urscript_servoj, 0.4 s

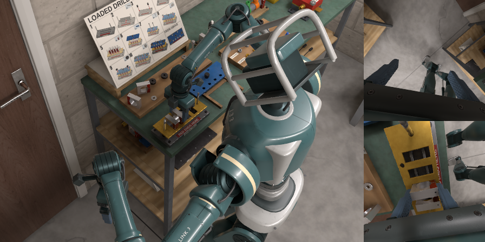R joints 96 28 -109 113 -92 73 4, 381 -73 79, 1 1 -100, -99 16 0, 53. L joints 132 94 -121 129 -86 100 -121, 303 382 186, 0 0 -100, 39 -92 0, 110. Torso joints 436. Base. Camera -129 747 1286, 31 -52 -79, -83 -56 4
servoj([1.6744, 0.4909, -1.8983, 1.9753, -1.6001, 1.2692, 0.0612]) # right
rq_move(132) # right
servoj([2.3064, 1.6477, -2.1168, 2.2544, -1.4937, 1.7489, -2.1103]) # left
rq_move(0) # left
set_torso([0.436])
set_base([0.000, 0.000, 0.0000])

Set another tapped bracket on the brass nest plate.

servoj([1.6623, 0.4885, -1.9059, 1.9704, -1.6140, 1.2601, 0.0627]) # right
rq_move(155) # right
set_base([0.000, 0.000, -0.0004])
